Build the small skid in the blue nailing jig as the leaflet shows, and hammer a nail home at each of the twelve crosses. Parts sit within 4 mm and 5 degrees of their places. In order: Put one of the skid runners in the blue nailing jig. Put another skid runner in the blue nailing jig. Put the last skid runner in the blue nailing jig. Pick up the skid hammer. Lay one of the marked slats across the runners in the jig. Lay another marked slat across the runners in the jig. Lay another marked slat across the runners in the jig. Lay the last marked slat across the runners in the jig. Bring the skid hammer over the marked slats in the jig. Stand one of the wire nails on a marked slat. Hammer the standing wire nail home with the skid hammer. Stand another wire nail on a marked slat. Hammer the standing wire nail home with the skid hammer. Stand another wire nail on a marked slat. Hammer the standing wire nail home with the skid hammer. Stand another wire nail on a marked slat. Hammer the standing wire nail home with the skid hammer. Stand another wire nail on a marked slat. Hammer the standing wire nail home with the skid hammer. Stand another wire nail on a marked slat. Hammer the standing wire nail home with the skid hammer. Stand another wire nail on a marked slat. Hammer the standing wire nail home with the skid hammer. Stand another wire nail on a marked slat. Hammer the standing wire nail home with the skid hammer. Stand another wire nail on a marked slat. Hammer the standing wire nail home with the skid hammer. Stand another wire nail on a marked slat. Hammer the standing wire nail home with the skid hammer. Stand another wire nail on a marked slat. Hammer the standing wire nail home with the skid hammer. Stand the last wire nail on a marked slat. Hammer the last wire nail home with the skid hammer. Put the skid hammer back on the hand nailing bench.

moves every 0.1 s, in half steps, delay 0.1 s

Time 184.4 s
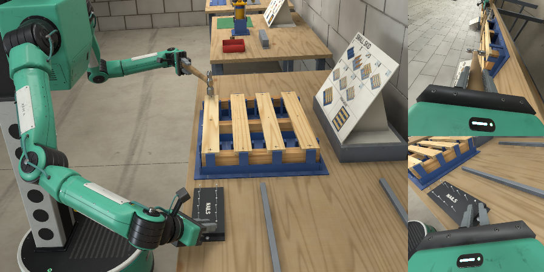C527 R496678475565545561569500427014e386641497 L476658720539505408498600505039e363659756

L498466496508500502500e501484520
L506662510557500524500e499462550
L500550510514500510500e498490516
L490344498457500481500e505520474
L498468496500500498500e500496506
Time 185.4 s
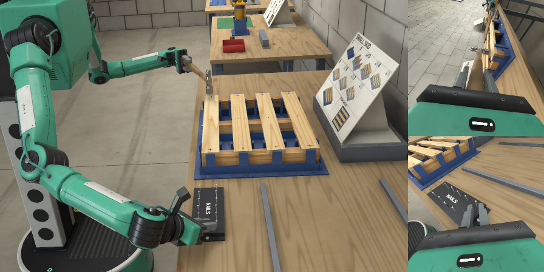C527 R496678476565545561569500427014e386641497 L477642720540490409503599490036e364660754

hold
hold
L500498502494498498500
L498496500492498496500
L500494502
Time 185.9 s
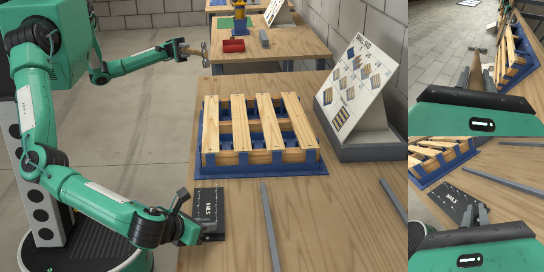C527 R496678475565545561569500427014e386641497 L475632720539482410506598483032e364661753

L510496506492502498500
L520580507516500510500
L524730511561498526500e501470542
L510672512545498519500e497476534
L490402500468500487500e503516480
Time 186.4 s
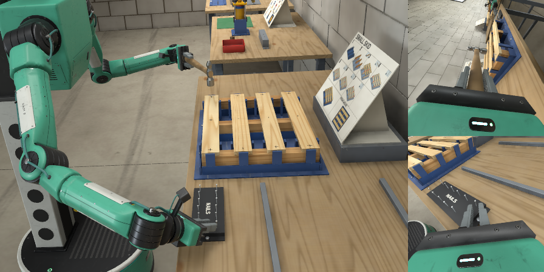C527 R496678475565545561569500427014e386641497 L479654721540504408497600504033e366658757

L488372494466500485500e502514482
L502594504534500511500e503482524
L506638508538500517500e501484522
L492402502470500489500e506514482
L490374494468500487500e502512482
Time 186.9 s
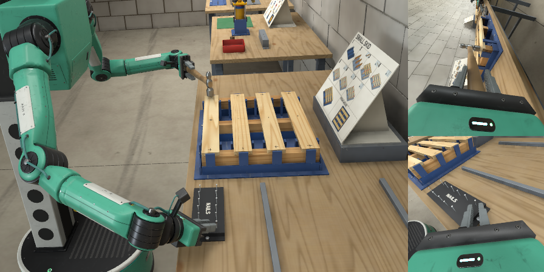C527 R496678475565545561569500427014e386641497 L479659722539506408497600505040e366658757

L502594504534500513500e503482524
L504638508538500517500e501484522
L492402502470500489500e506512484
L486290492443500478500e509524466
L484362496466500485500e510514482
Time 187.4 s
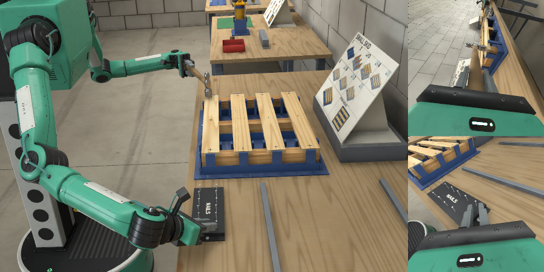C527 R496678476565545561569500427014e386641497 L479649721540494409501600493037e366660755

L490460500e506508488
L498496504496500498500e506502494
Le508502496
Le506506494
L496496500e506506492
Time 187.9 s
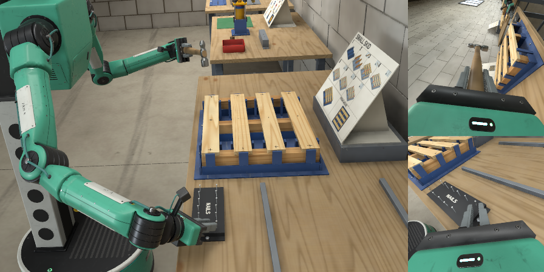C527 R496678475565545561569500427014e386641497 L478632721539480410507598481032e367661754

L504494502492500498500e514504492
L520494505492500500500e530502493
L530576507518500510500e524492511
L524728509563498522500e507476534
L506672508546500515500e499484522
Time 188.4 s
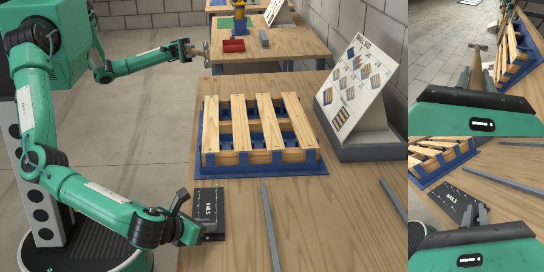C527 R496678475565545561569500427014e386641497 L482638721539486409503599487032e370659755

L492400500466500489500e507516478
L490288494448500483500e513516476
L488356496468502489500e512508490
Le506504494
L498498504e504502498
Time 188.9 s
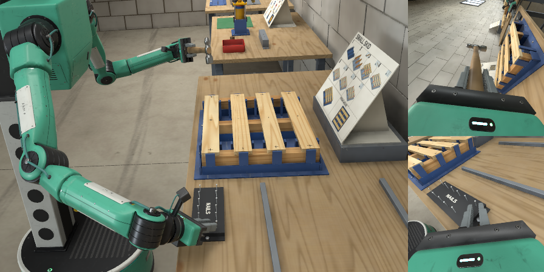C527 R496678475565545561569500427014e386641497 L482631721539478411506597478032e371661753

Le506502494
Le506504492
Le504506492
L496496500e504508490
L496498500494500496500e504508490
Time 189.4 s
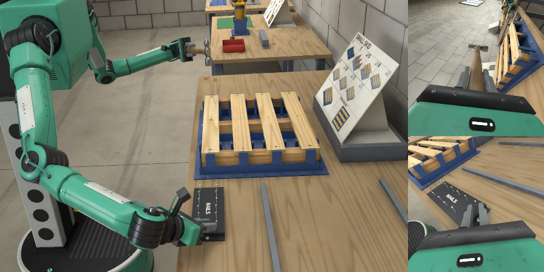C527 R496678475565545561569500427014e386641497 L482632722539480410505598480032e371660754

L500582500520500505500e494494508
L508730506565498520500e491478530
L502668508546498515500e493484520
L492402498466500489500e503518476
L492374494472500493500e502506494
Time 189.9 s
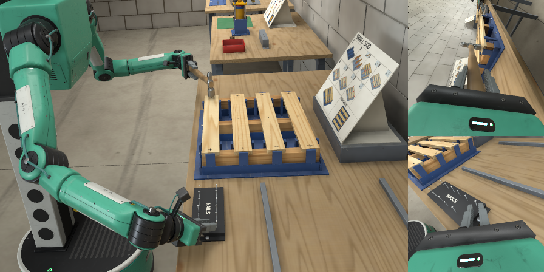C527 R496678475565545561569500427014e386641497 L482659722540503408499600502038e369659756

L498592500538500513500e499478530
L498640506544500515500e495480526
L492404504472500489500e506510486
L488290494441500482500e511522470
L486360496466502487500e512510484
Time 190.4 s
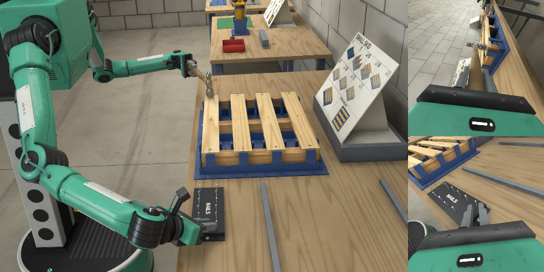C527 R496678476565545561569500427014e386641497 L482649722540493409501600493037e369660755

Le508506492
Le506502498
Le506502496
L498494500e506504492
Le506506490
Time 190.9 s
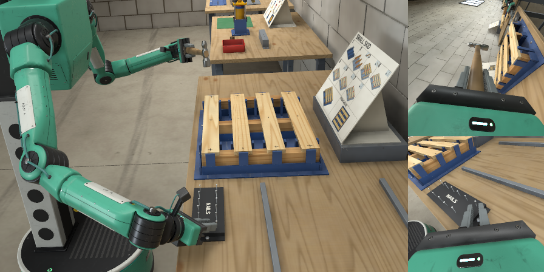C527 R496678475565545561569500427014e386641497 L481633721539480410506598480032e370660754

L502494502e512506492
L514492508492500498500e522504493
L518574508516500508500e514494510
L512726506563498520500e495478530
L500672506e491486520
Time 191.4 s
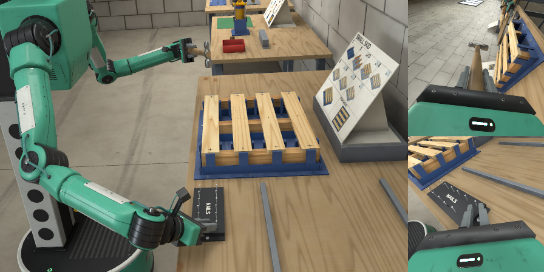C527 R496678475565545561569500427014e386641497 L484638722539485409504599486032e372659755

L494398502466500491500e509516478
L496288498446500483500e519514479
L492356500468502487500e518504490
L492462502e508504494
Le506502498
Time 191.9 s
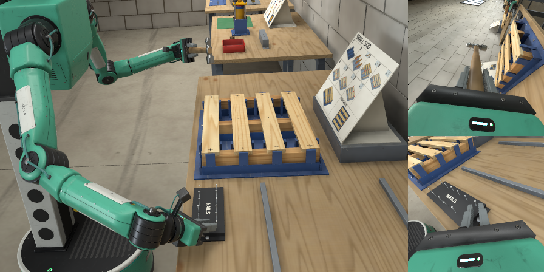C527 R496678475565545561569500427014e386641497 L484632722539478411506597478032e373661753

Le506504494
Le506504492
Le506506492
L496496500e504506490
L494498500e502506490
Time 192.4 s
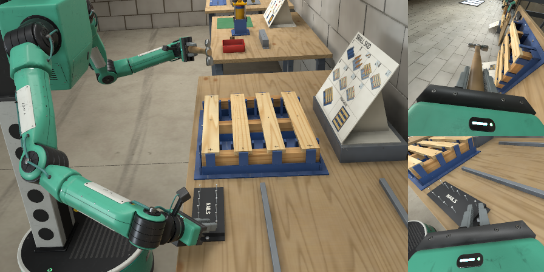C527 R496678475565545561569500427014e386641497 L484632722539479410505598480032e373660754

L496582500518500506500e490496506
L500732502565498520500e483480530
L498670504546498517500e489486520
L496400500466500489500e509516478
L496288496446500483500e519516477
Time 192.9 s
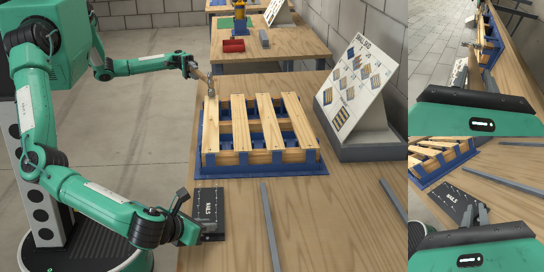C527 R496678475565545561569500427014e386641497 L483660722540503408498600502038e370659756

L492356498468502489500e518506490
L492462502e508504494
Le506500498
Le506502496
Le506504494
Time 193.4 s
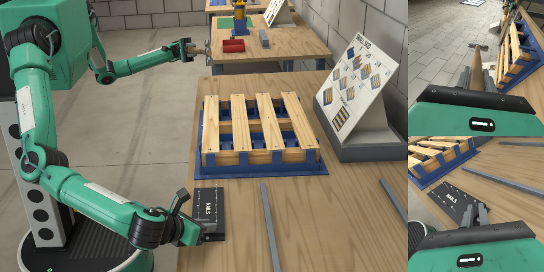C527 R496678475565545561569500427014e386641497 L483632722539479410505598479032e372660754

Le506506492
Le506506490
Le506506490
L496496502e504506490
L496520502502500500500e500504496
L500650502540500511500e489488520
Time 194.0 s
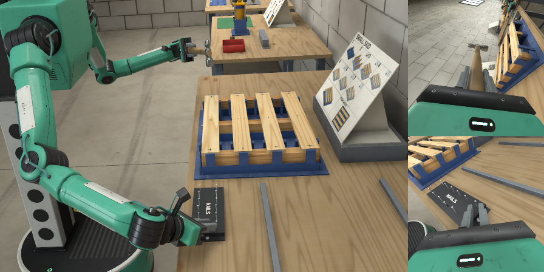C527 R496678475565545561569500427014e386641497 L483632722539480410505598480032e372660754

L500742504567498520500e485478530
L496550504510500504500e496498502
L494316498450500487500e515520470
L496306496458500487500e519514479
L492412498
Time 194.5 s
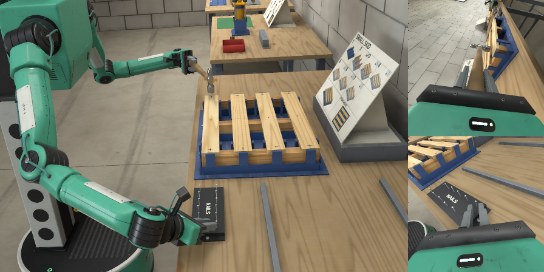C527 R496678476565545561569500427014e386641497 L483643722540488409502599487034e371660754

hold
L498496506496500498500
hold
hold
L500522498502500502500
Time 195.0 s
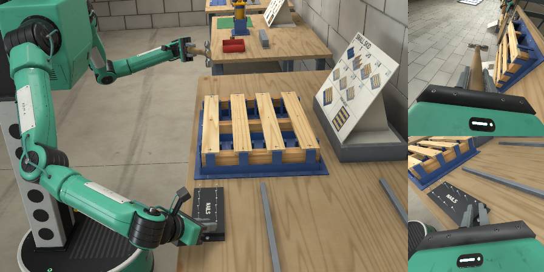C527 R496678475565545561569500427014e386641497 L482632722539481410504598482032e371660754

L504652500540500515500
L502744506567500522500
L496552504510500504500e496496506
L496316496448500483500
L496306496454500485500
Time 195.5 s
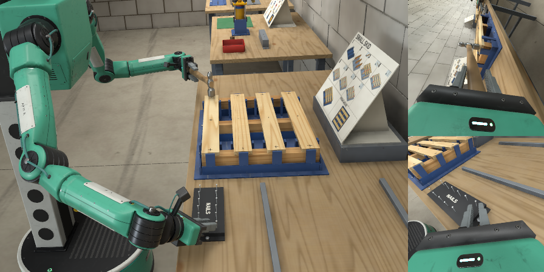C527 R496678476565545561569500427014e386641497 L483657723540500408498600499033e370659755

L492410500
hold
L498496504496500496500
hold
L496494500494500498500
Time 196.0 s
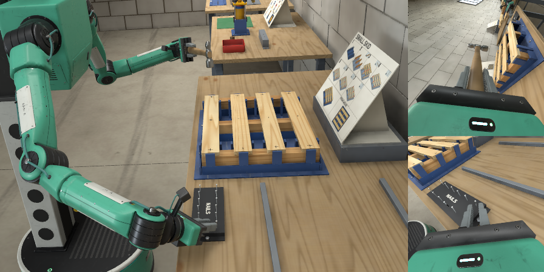C527 R496678475565545561569500427014e386641497 L483633722539481410504598481032e372661754

hold
hold
L493500478496498498500
L489506452498494500500
L480512427502492500500
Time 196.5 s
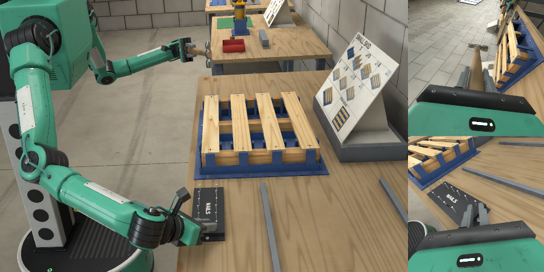C527 R496678475565545561569500427014e386641497 L482633720540482410504598482032e371661753

L474512411502492500500
L473514405502492500500
L473516405502492500500
L473516405502492500500
L473516405502490500500
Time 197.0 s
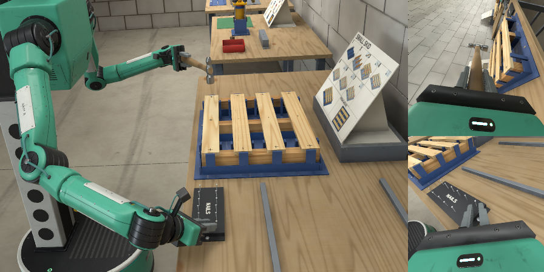C527 R496678475565545561569500427014e386641497 L477638697549491413502600491032e360665746

L475518407502490500500
L476522411502492500500e477512469
L480534431500496498500
L487546454498498498500
L493548476
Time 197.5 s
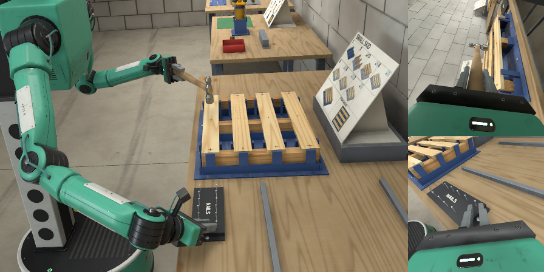C527 R496678475565545561569500427014e386641497 L471645673557499418500600499032e352667740

L496540490494500498500
L502522502490500506500
L506506506484500514500
L508496508479500521500
L510494508475500525500
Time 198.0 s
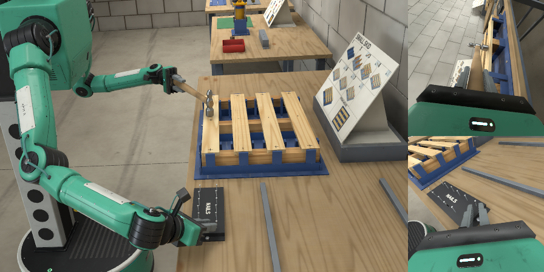C527 R496678475565545561569500427014e386641497 L471655670558500418493600496032e350669736

L512496510475500527500
L512498510477502525500
L512500510477502527500
L510498510475502529500
L510500510473500529500
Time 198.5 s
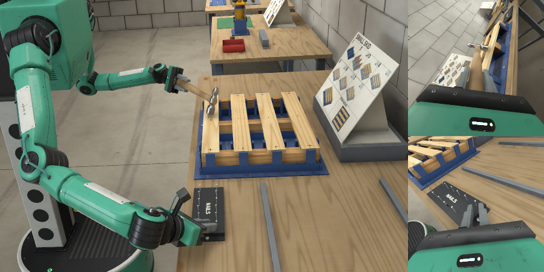C527 R496678475565545561569500427014e386641497 L475656672557501418467592478032e354667740

L512504510475500531500
L512506508477500531500e520494515
L512508508481502531500e521492519
L510510508481502533500e518494516
L508512508481502533500e518494516
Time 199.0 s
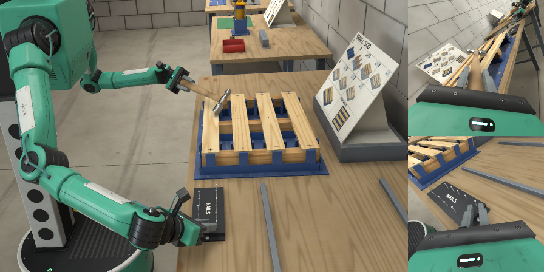C527 R496678475565545561569500427014e386641497 L478657675556500417442571460032e358666743

L508514508483504532500e518492516
L508512506483504532500e520492515
L506514504483504534500e518492516
L504514504481504535500e518492516
L502514504483506532500e518490518
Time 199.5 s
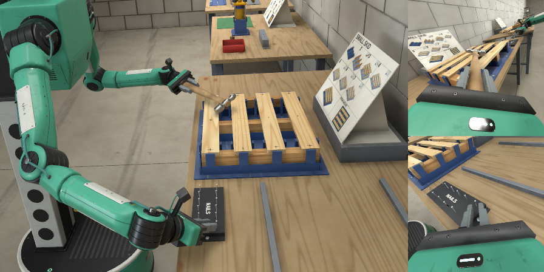C527 R496678475565545561569500427014e386641497 L481660676556501417424541450032e361665746

L502514506483504532500e518492518
L502516504483504532500e516492516
L502516504483504532500e516492512
L500510502485506528500e514492512
L498504502489504520500e514494512
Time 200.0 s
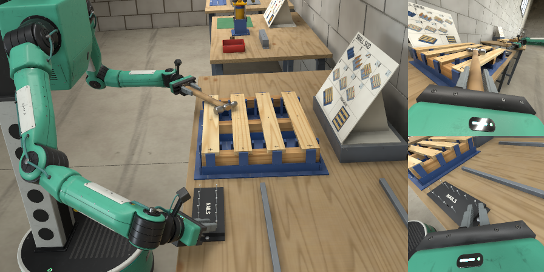C527 R496678475565545561569500427014e386641497 L483665677554502416416505447032e364664749

L498502502492502512500e508496508
Le504500500
Le504500498
Le504500500
Le504500500
Le504502498
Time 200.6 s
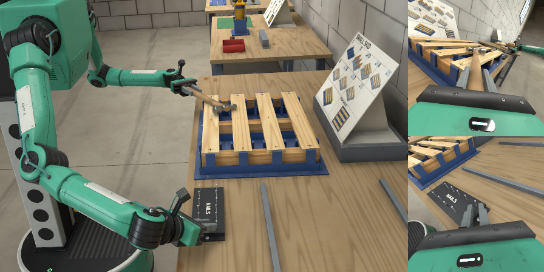C527 R496678475565545561569500427014e386641497 L483666677552503415415494448032e365663750

L498500502504502504528e504502498
Le504500500
hold
hold
hold
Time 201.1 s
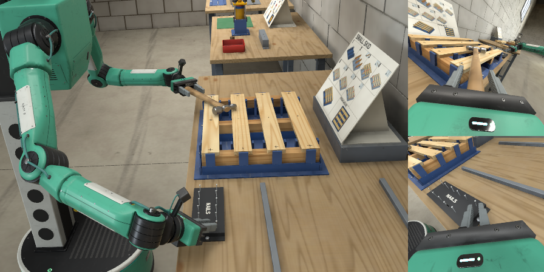C527 R496678475565545561569500427014e386641497 L483666677551505414414493449060e366663750

hold
L496496504
L488480516500500498500
L479462535
L469448555498500492500
L464444565496500488500
L468450559496500488500
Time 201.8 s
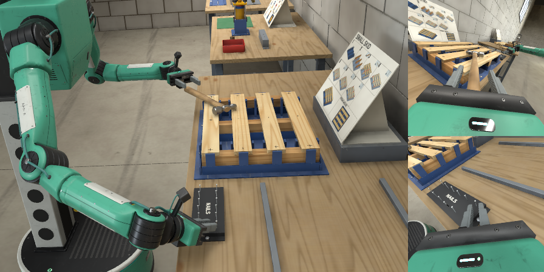C527 R496678475565545561569500427014e386641497 L478657686551503414414496448060e361660755

L475462545496500490500
L487480524
L496492508
hold
hold
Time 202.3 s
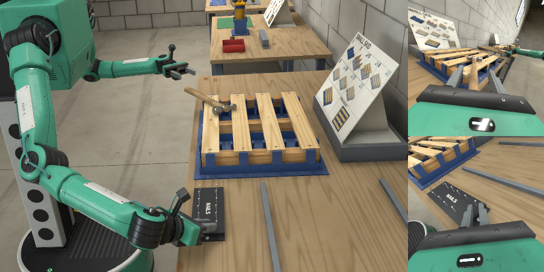C527 R496678475565545561569500427014e386641497 L474651694552498414414499448060e355657757

hold
hold
L498500502
L498500504
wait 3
L504516490498500502500
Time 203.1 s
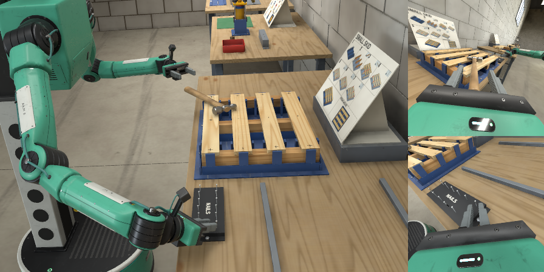C527 R496678475565545561569500427014e386641497 L474651694552498414414499448060e355657757

L509536478
L515550468498498504500
L517552464498498506500
L519544461
L519530463500500504500
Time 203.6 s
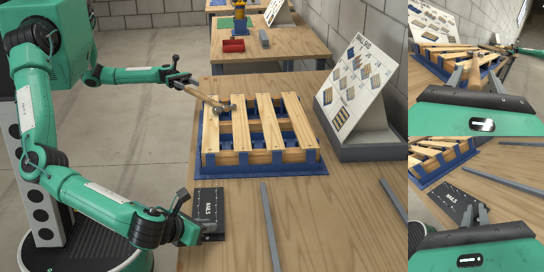C527 R496678475565545561569500427014e386641497 L478662686552498415415495448060e357662751

L517518466
L517510470
L515504474500498500500
L513500480
L506500488
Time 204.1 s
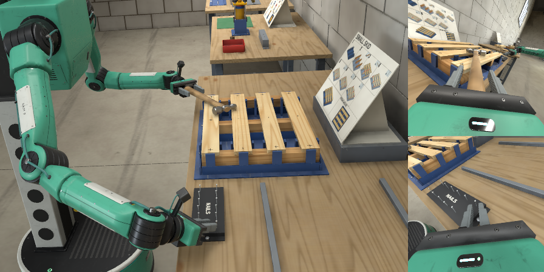C527 R496678475565545561569500427014e386641497 L483666677553499415415494447060e363665746

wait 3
L500498502500500500460
L500498502500500500460
L498498502500500500460
hold
hold
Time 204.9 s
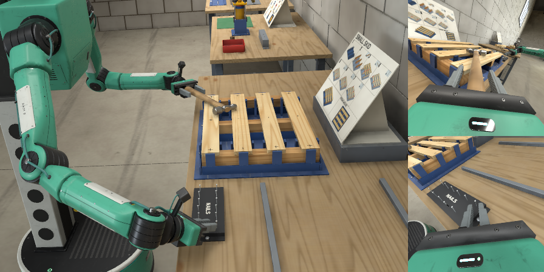C527 R496678475565545561569500427014e386641497 L484666676553499415415494447057e365666745

L498498502498500500460
L498498502498500500490
L498498502500500500490
L498500502500500500490
hold
L498498502504500494500
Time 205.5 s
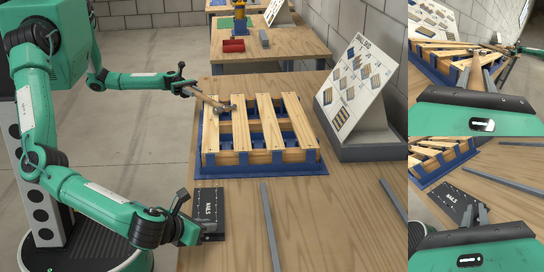C527 R496678475565545561569500427014e386641497 L484666676553499415415494447032e365666745

L498496500508500486500
L496492500513500478500
L494486498517500472500
L492484498521500467500
L490482496521500465500
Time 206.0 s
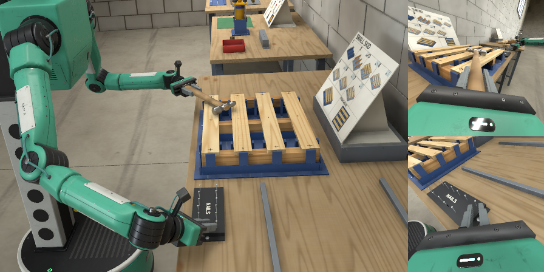C527 R496678475565545561569500427014e386641497 L483664676553499415416515448032e364667744

L490484496521500465500
L490484496519500465500
L488484496519500467500
L488486496519498467500
L488486494521500465500
